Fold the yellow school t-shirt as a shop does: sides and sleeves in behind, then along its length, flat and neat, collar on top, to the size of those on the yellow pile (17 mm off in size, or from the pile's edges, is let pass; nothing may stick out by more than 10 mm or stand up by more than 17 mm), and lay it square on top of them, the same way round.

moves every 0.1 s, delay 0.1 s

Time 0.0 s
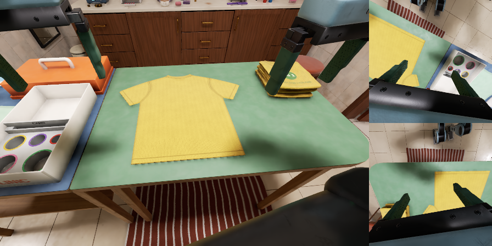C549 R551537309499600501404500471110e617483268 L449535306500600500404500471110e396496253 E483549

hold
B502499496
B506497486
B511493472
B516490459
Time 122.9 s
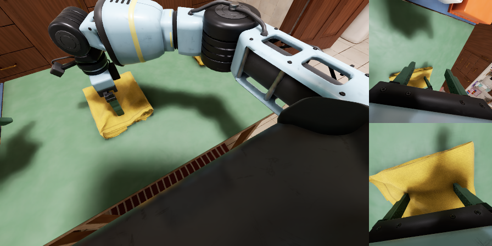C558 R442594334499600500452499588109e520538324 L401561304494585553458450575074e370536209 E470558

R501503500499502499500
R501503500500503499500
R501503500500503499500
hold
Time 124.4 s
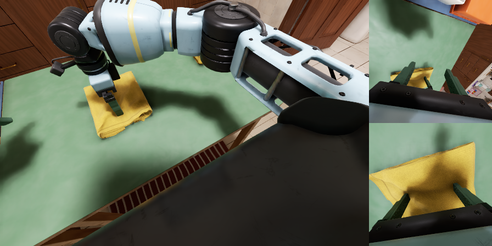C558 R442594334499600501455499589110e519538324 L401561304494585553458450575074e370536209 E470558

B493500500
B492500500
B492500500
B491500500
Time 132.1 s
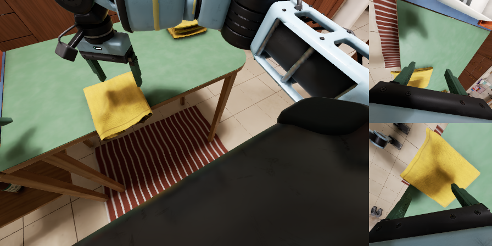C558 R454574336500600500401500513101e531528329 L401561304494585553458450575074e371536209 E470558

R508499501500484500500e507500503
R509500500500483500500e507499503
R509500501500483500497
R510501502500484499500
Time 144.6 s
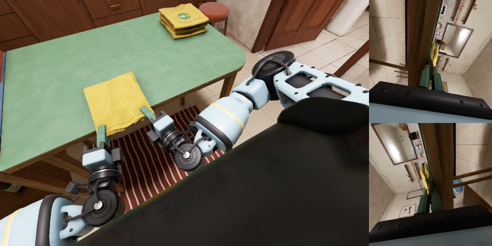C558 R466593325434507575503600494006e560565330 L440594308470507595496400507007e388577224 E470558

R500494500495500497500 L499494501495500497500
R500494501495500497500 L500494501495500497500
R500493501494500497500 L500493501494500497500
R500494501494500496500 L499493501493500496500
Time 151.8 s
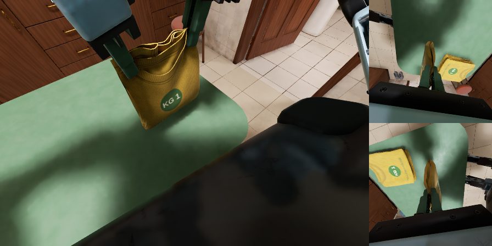C558 R501538322477597495562511422006e582521331 L478539302510597520438490578006e408512256 E470558

B538482489
B532485491
B524489493
B516493495
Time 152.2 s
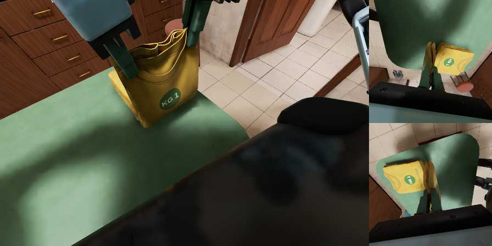C558 R501538322477597495562511422006e582521331 L478539302510597520438490578006e408512256 E470558

B507497497
hold
hold
hold
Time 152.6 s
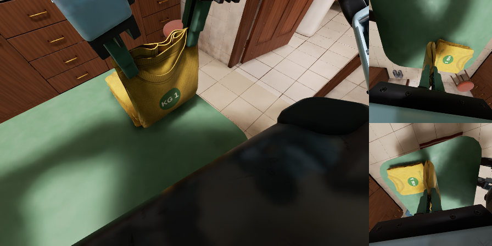C558 R501538322477597495562511422006e582521332 L478539302510597521438490578006e408512257 E470558

hold
hold
hold
hold
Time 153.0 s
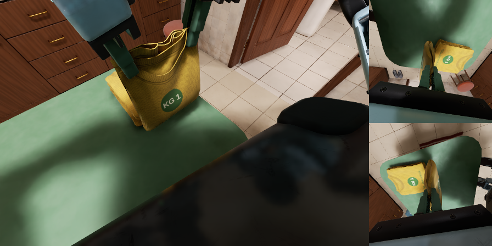C558 R501538322477597495562511422006e582521331 L478539302510597521438490578006e408512257 E470558

hold
hold
hold
hold
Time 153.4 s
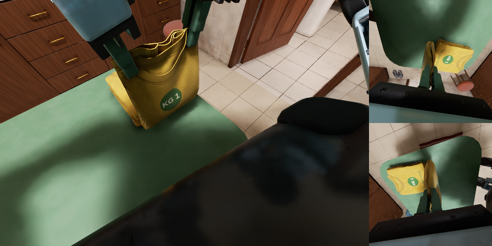C558 R501538322477597495562511422006e582521331 L478539302510597521438490578006e408512257 E470558

hold
hold
hold
hold
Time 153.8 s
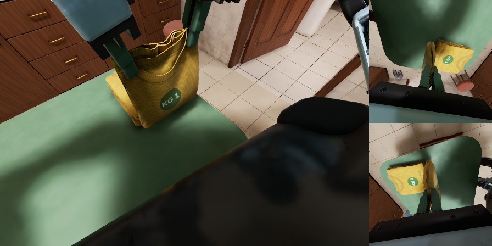C558 R501538322477597495562511422006e582521331 L478539302510597521438490578006e408512257 E470558

hold
R497500503 L497500503
R494500506 L494500505
R492501507499500499500 L492501507499500499500
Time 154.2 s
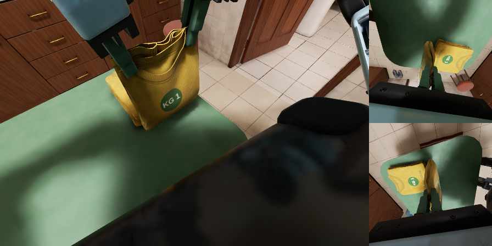C558 R500538324477597495562511422006e580521332 L477539303510597521438490578006e408512257 E470558

R492501508 L492501508
R491501509499500499500 L491500509
R491500509 L490500509499501499500
R490501510499500499500 L490501510
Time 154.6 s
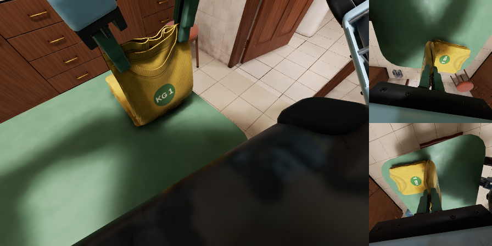C558 R496538327478597494562509422006e576521333 L473539307511598519438492578006e407514257 E470558

R489501511499501499500 L490502511499500499500
R489502512 L490502511
R490503512499500499500 L490503512499500499500
R490505512 L490505512
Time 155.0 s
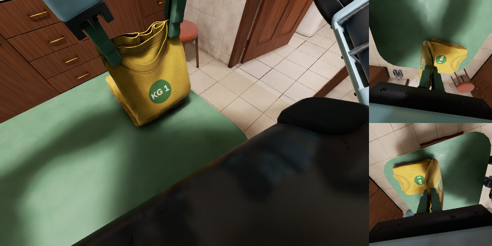C558 R491539333480598492562507422006e571521334 L468540312513598518438494578006e406516257 E470558

R489507513499500499500 L489508512
R489509513 L489509513499500499500
R490510513499500500500 L490510513
R491510513499500500500e491502501 L491511512499500499500
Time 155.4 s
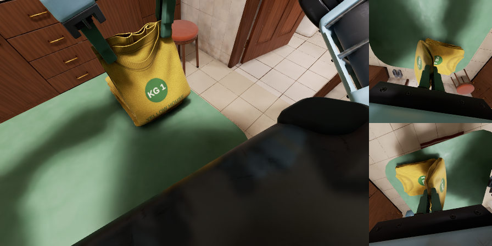C558 R487543338481598491562505422006e566523334 L464544318514598516438496578006e406519257 E470558

R491510512499500499500e492499500 L492510512
R491510512499500499500e489501501 L491510512499500499500
R491510511499501499500 L491510511
R491510511499501499500 L492509510499500499500
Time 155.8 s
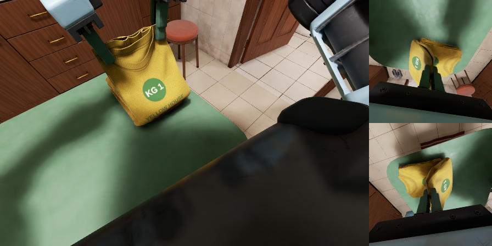C558 R482548344482598489562503422006e562524335 L460549323515598515438497578006e406522258 E470558

R492511510499500499500 L492510509498500499500
R492509509499500499500 L493509509499500499500
R493508509499500499500 L493509508499500499500
R494508507499500499500 L494508508
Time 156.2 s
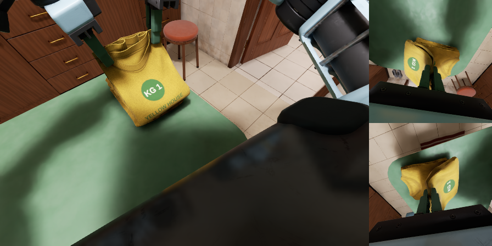C558 R479552348484598487562500422006e557526335 L456553327516598513438500578006e407524259 E470558

R495508506 L495507507
R496507506499500500500 L495506506499500499500
R496505505 L496506505
R497503503
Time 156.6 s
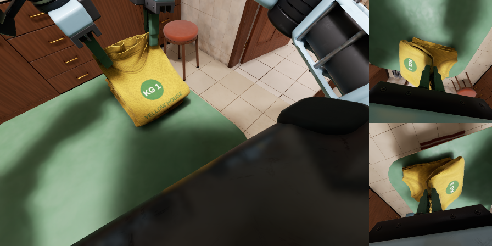C558 R477555351484598486562499422006e555527335 L454556330517598512438502578006e408526260 E470558

R499501501500500499500
R501500500
hold
hold
L499500500
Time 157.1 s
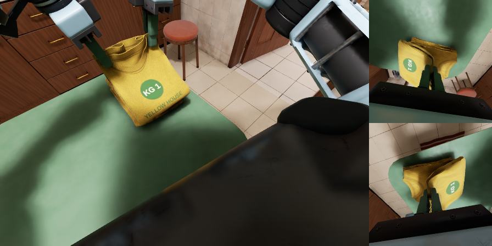C558 R477556351485598486562498422006e554527335 L454557330517598512438502578006e408526260 E470558

R498502502 L498502502
R497504504499500500500 L497504504499500499500
R496506505499500499500 L496506505
R495507506499500499500 L496507506499500499500
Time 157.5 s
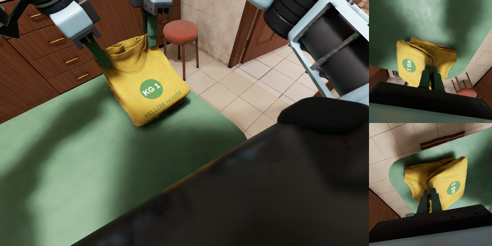C558 R476557352485598485562498422006e552528334 L453558332518598511438503578006e408527260 E470558

R494508506499500499500 L495508506
R495509507499501499500 L494509507499500499500
R494509508499500499500 L493510508
R494509508499500499500 L494510508499500499500
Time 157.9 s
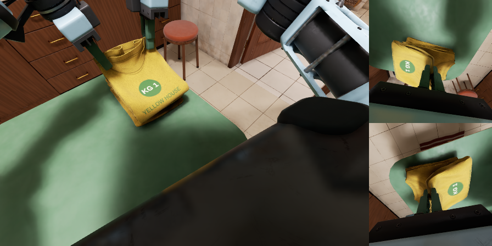C558 R473561356487598484562495422006e548529334 L451562335520598509438505578006e410529261 E470558

R494510508499500499500 L494510508498500499500
R494511508498500499500 L494511508
R494511508498500499500 L494511507499500499500
R494511507498500498500 L494510507498500498500
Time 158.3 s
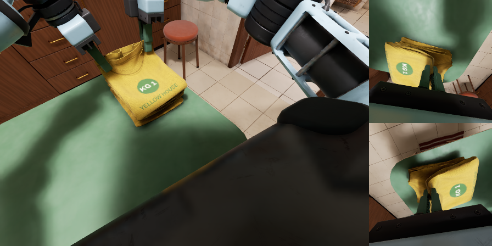C558 R471566359488597481562492422006e543531333 L448567338521598507438508578006e412531263 E470558

R494510507498500498500 L494510507498500498500
R495510506498500498500 L495510507498500499500
R495509505 L496509506498500499500
R496508505499500499500 L497508504
